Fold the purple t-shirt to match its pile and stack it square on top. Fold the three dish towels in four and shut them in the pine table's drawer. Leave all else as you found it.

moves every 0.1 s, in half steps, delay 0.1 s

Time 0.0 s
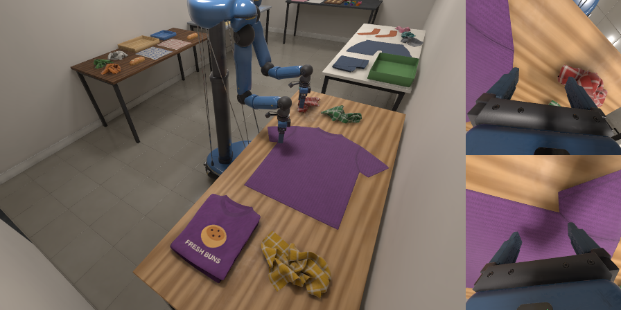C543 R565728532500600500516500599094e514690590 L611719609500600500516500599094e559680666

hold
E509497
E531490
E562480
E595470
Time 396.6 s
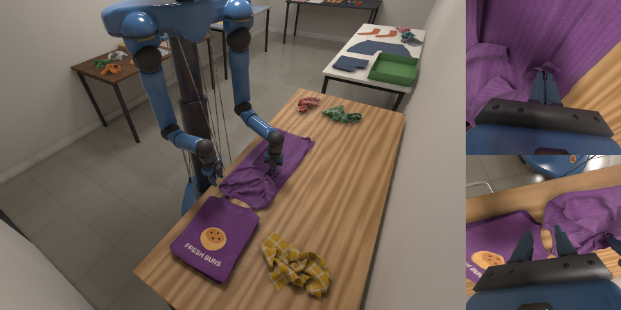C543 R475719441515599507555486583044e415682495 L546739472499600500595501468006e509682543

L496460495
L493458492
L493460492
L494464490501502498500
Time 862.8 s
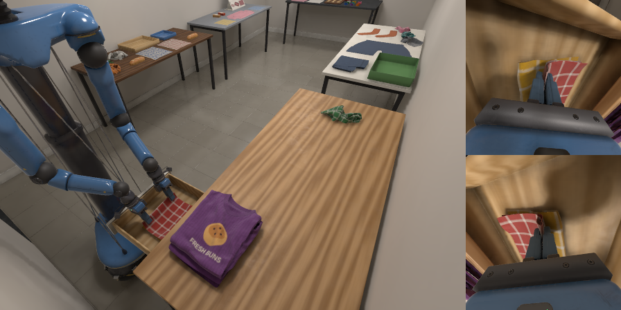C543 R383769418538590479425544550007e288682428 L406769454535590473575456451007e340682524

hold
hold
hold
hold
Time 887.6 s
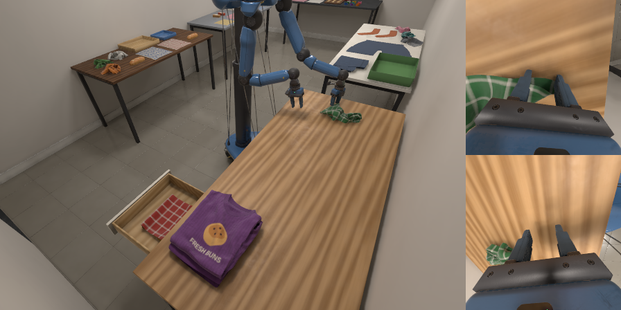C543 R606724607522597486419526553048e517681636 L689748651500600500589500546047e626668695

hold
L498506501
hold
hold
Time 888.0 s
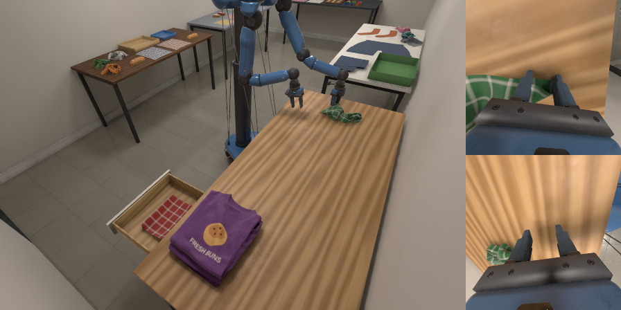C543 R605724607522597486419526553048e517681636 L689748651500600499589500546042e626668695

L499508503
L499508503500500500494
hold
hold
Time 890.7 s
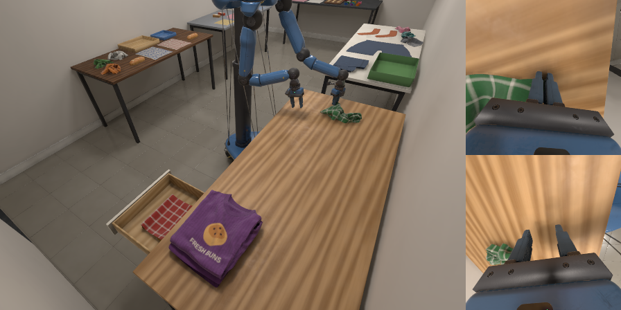C543 R605724607522597486419526553048e517681636 L689748651500600499588500547003e626668695

L499506503501500502504
hold
L499508503502500499495
hold
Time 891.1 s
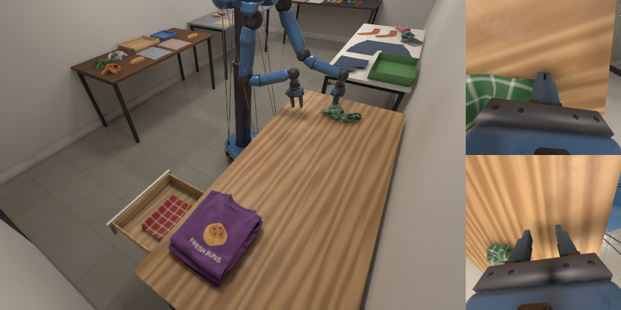C543 R606724607522597486419526553048e517681636 L689748651500600499589500547004e627668695

hold
hold
hold
L497506502
hold
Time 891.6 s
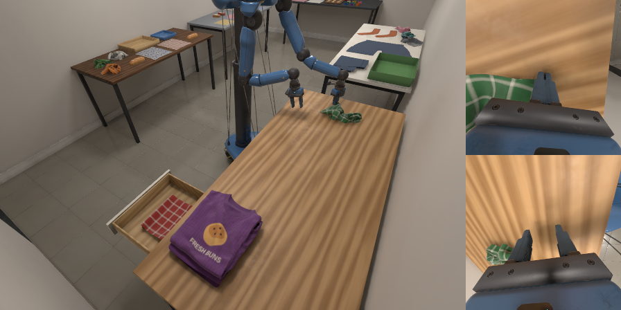C543 R605724607522597486419526553048e517681636 L689748651501600500589500546003e626668695

hold
L498508501
hold
hold
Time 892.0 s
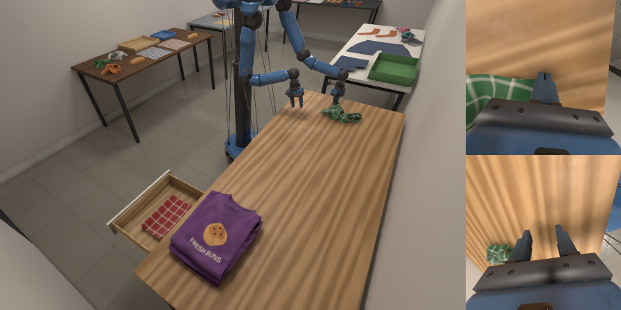C543 R605724607522597486419526553048e517681636 L689748651501600500589500547003e626668695

hold
L497488502500498500500
L497468502500496500500
R500500500502502499500 L499448498499494498500
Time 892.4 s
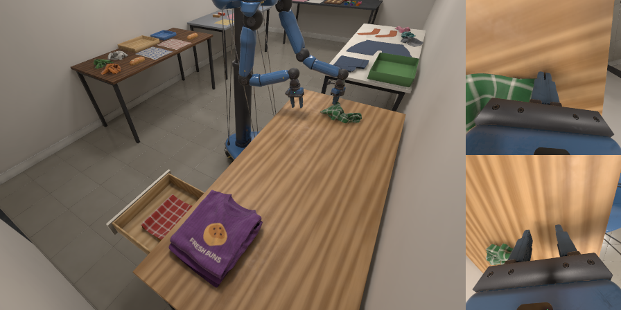C543 R606724607522597486419526553048e517681636 L689746651501600499588499548002e625669696

R498500501503504498500 L497436499496490498500
R498500501502504496500 L496436498495484496500
R498500501504506495500 L493442497495478496500
R499502498506508494500 L492446495492474495500
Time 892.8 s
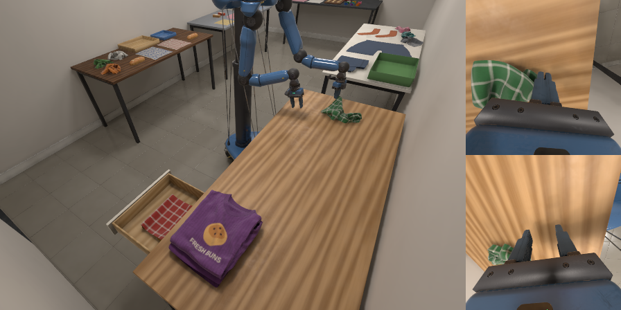C543 R605724607524596488422526556048e516681637 L688731650504600496581499558002e621672699

R499502498506508494503 L492450495491470494500
R498502501506508494500 L491454494491468494500
R498502501507508493500 L490456492491470494500
R497502499508508495500 L487456492490470492500
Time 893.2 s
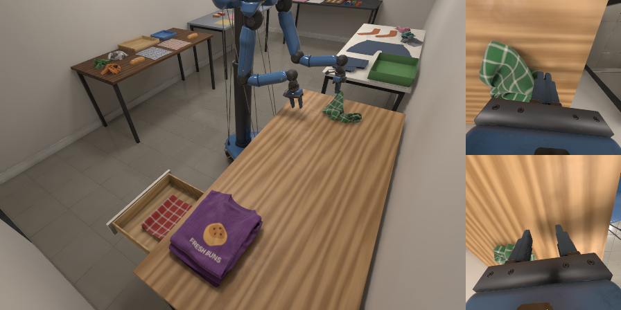C543 R605725607528596491427527563048e514681638 L686720649511599491566500575002e617674701

R497502499507508496504 L487458492490468492500
R497504499506510494500 L488460493490470495500
R497504499507510493500 L490460492490470495500
R497502499507510493500 L490462492488470496500
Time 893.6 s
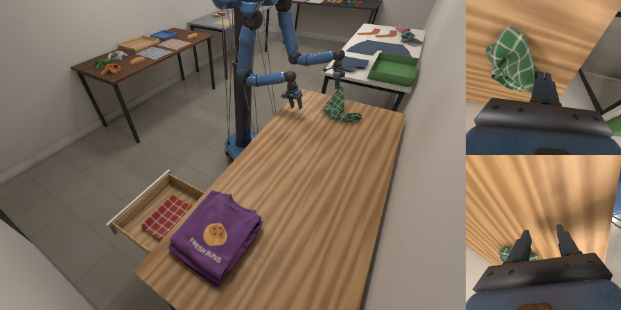C543 R605725607531595494433527569052e513681639 L684711647519597487546503589002e613676703

R497502499507510493500 L488462493486470497500
R497502499507510493500 L487464492484470498500
R498502501509510492503 L487466492485472495500
R497504499509510492500 L487466492485472495500
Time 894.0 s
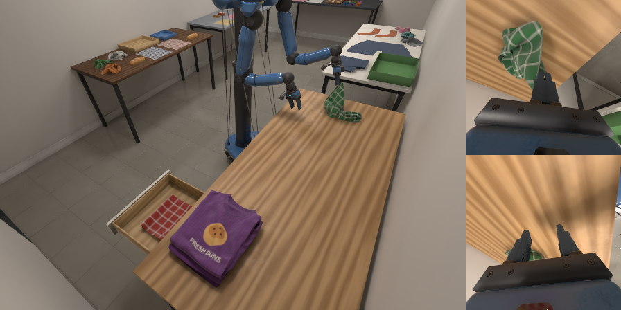C543 R604726607536593497439526575052e511680641 L681704646524595481527512595002e611677704

R496504500507512493500 L487466492484470498500
R496504500507512493500 L487466492484470498500
R497502499508510490500 L487466492485472495500
R497504499509510492500 L487466492485472495500
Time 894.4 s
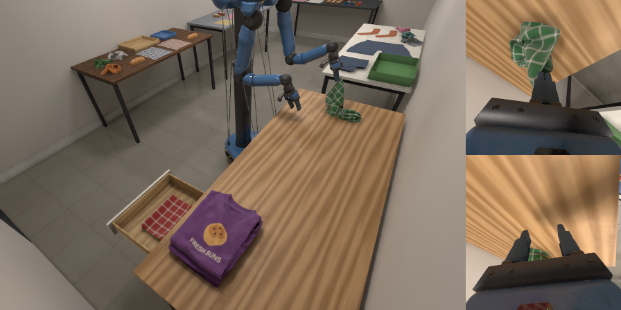C543 R604727607542591500449524582055e508679644 L678695643532592476503524597002e607678705

R497504499507510493500 L488466493484470498500
R499502498507510493503 L487468492483472499500
R497502499507512493500 L487468492483474499500
R498504501509512492500 L487466492481474500500
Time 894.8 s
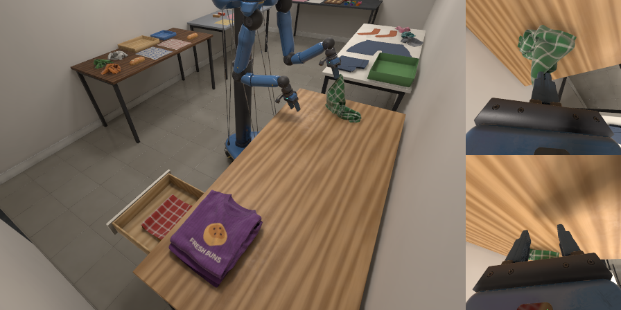C543 R603727606547588501457522588055e506679646 L675688642539588473483536592002e604679706

R497504502509510492504 L487466492479474501500
R497502499507510493500 L487466492479474501500
R497504499507510493500 L487466492479474501500
R497504499509510492500 L487468492479474501500
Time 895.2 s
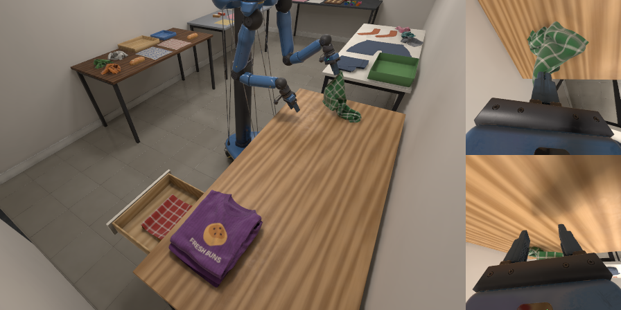C543 R603728606553585503466518592059e505678648 L673680640544583468465550579002e603679706

R497504499509512492500 L489468490479474501500
R497502499507512493500 L487466492479474501500
R497502499507510493503 L487466492480474499500
R497504499507510493500 L488468493480474499500
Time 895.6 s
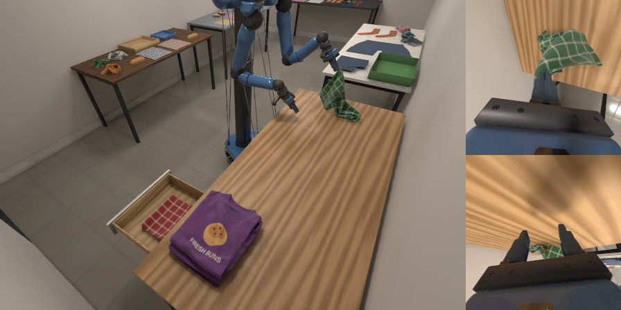C543 R602729606557582503474514595059e503677650 L670674638550579465451559564002e602679706

R497504499509510492500 L488468493479476501500
R497502499509510492500 L488466493478476502500
R497502499507510493504 L489464490476478504500
R497502499506510494500 L490466492474478505500
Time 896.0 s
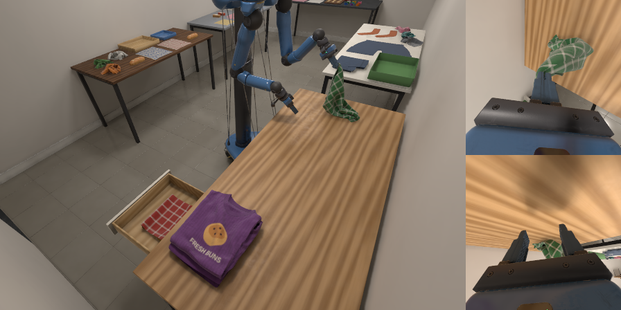C543 R602730606562578504482509598063e503676653 L668666636556574462440568543002e601679705

R497504499507510493500 L488466493474478505500
R498504501507510493500 L488466493476478504500
R497502499507510493500 L490464492476478504500
R497502499507510493500 L490464492476480504500
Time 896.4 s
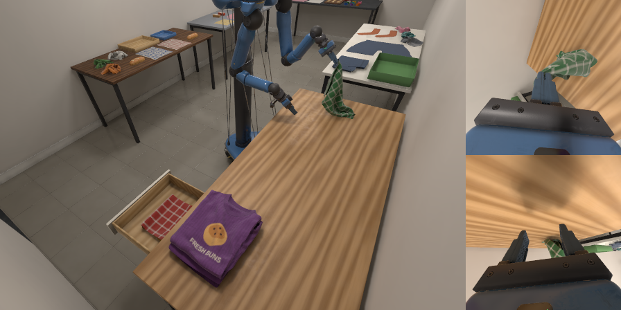C543 R601731606567574503490505599063e502675655 L665659635561568459433572519002e600679703

R497502499507510493500 L490466492476480504500
R498502501504508495500 L492474495481484503500
R498502501502504496500 L494482499487488501500
L497490499
